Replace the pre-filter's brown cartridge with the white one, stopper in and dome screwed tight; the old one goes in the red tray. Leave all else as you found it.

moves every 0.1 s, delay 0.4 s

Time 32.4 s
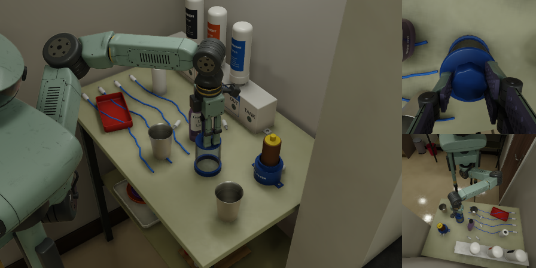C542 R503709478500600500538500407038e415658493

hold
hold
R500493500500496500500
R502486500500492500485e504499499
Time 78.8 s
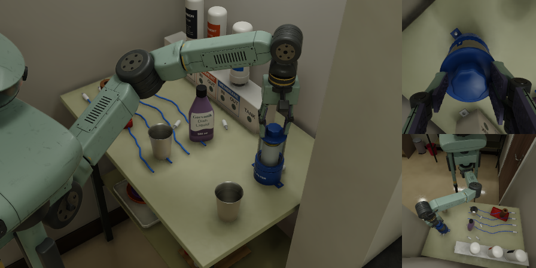C542 R546696471500600500400500493048e461662482

R500500500500447500500
R500500500500448500500
R500500500500448500500e496488496
R500500500500448500500
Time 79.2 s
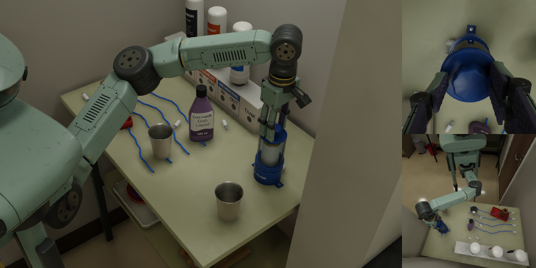C542 R546696471500600500433500426048e459659481

R500499500500449500500e499495498
R500500500500447500500e500501500
R500500500500447500500
R500500500500449500500e501502501
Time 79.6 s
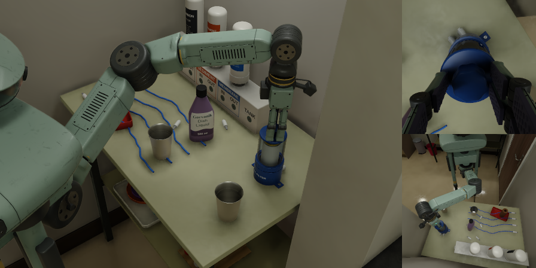C542 R546696471500600500504500400048e458655480

R500499500500457500500
R500501500500468500460
R500500500500481500460
R500500500500494500460
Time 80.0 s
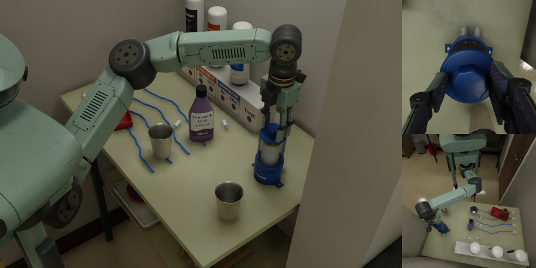C542 R546696471500600500572500431048e458654479

R500500500500511500460
R500501500500527500463
R500501500500541500500
R500501500500550500500
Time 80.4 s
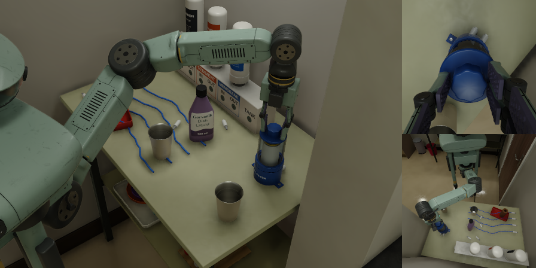C542 R546696471500600500593500464039e457653479

R500501500500554500500
R500501500500554500500
R500501500500554500500
R500501500500555500500
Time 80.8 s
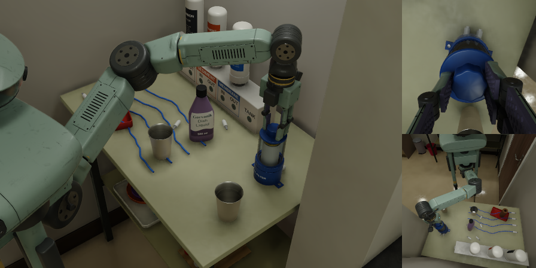C542 R546696471500600500569500427036e458655480

R500501500500555500500
R500501500500555500500
R500501501500554500500
R500501501500553500500
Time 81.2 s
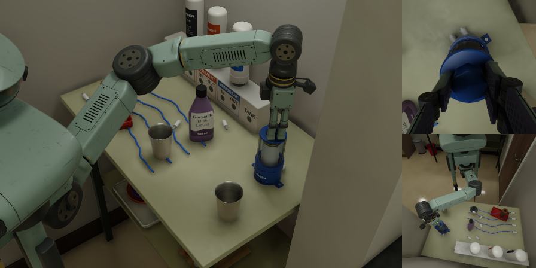C542 R546696471500600500496500400036e459659481

R500501501500555500500
R500501501500555500500
R500501501500555500500e499501501
R500501501500553500500
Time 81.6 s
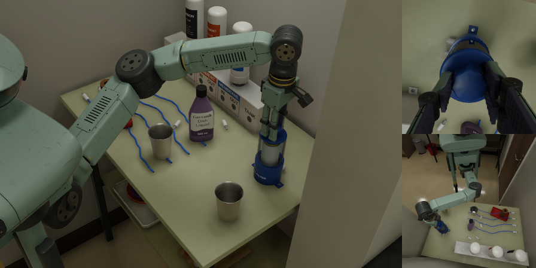C542 R546696471500600500425500434036e461662482

R500501501500545500500
R500501501500539500500
R500501501500528500500
hold
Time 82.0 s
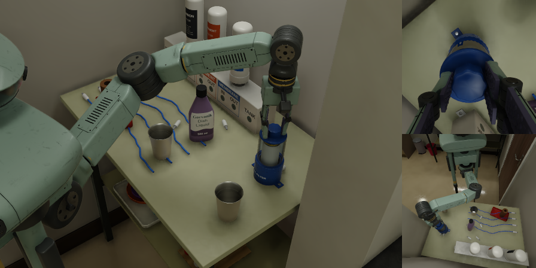C542 R546696470500600500400500507036e461664482

hold
hold
R500501500500505499524
R500501500500503500500
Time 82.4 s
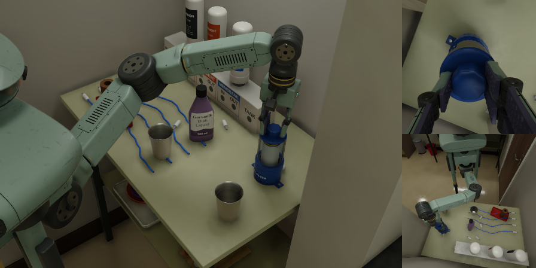C542 R546696471500600500410500544036e462665482

R500501501500502500500
R500499500
R500492500
R499484499
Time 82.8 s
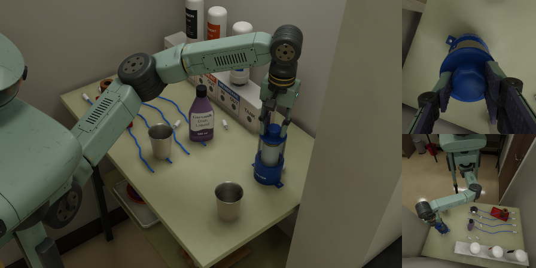C542 R546696471500600500410500544038e462665482

R493475496
R487470494
R483469493
R481472492
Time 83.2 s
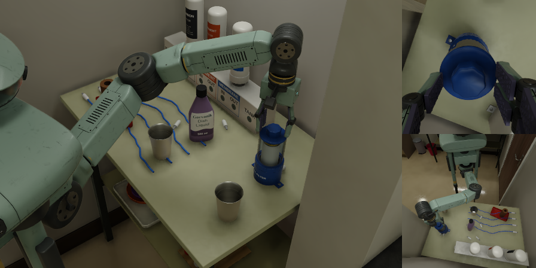C542 R546694471500600500411500545060e462665482

R486480493
R491488496
R496495499
hold
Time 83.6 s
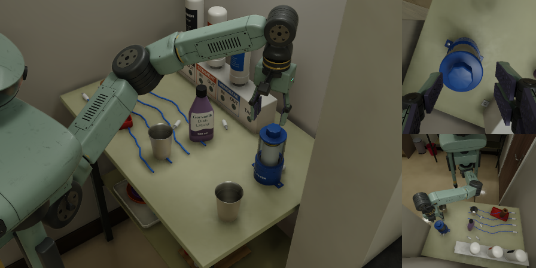C542 R540682468500600500411500546060e459659481

hold
hold
R495500500500499500500
R489500500
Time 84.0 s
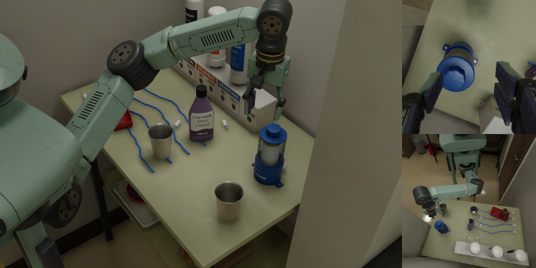C542 R537677467500600500411500546060e457656481

R478499501500497500500
R469498502500496500500
R461498503500495500500
R457498502499495500500e460498514
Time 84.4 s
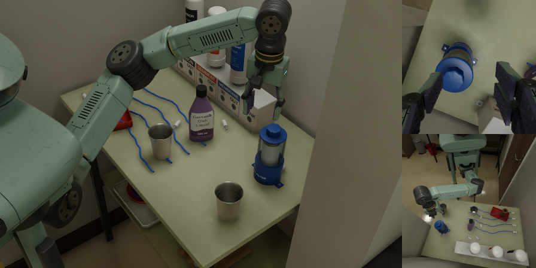C542 R535677467500600500411500545060e456656481

R459498502499495500500
R465498502500496501500
R474499502500497501500
R484500500499498501500
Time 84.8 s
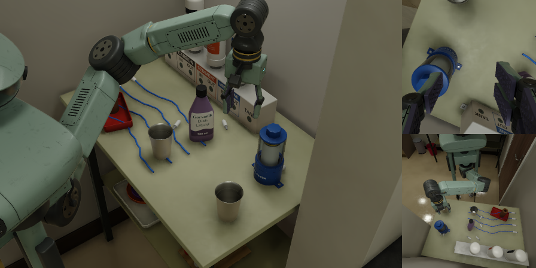C542 R521677467501600500408500539060e445656487

R493500500
hold
hold
R500500500
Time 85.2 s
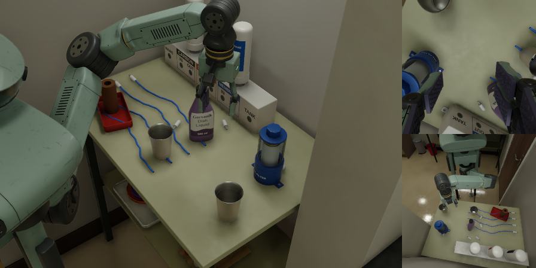C542 R508676468501600500406501534060e431655491

hold
hold
hold
hold
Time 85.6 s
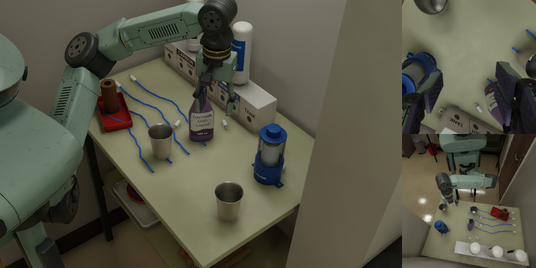C542 R507676468500600500406500534060e429656491

hold
hold
hold
hold
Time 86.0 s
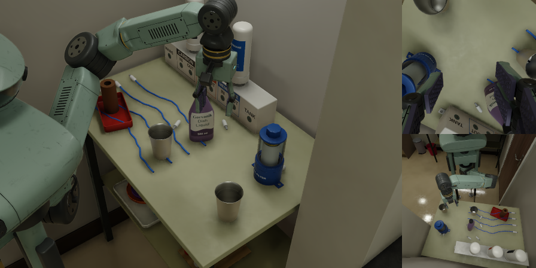C542 R507676468500600499406500534060e429656491

hold
hold
hold
hold
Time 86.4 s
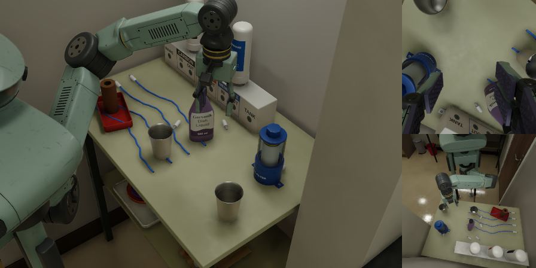C542 R507676468500600499406500534060e429656491

hold
hold
hold
hold
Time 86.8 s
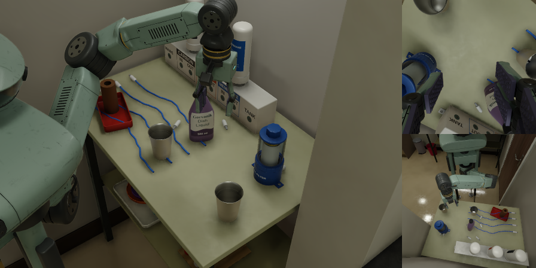C542 R507676468500600499406500534060e429656491

done
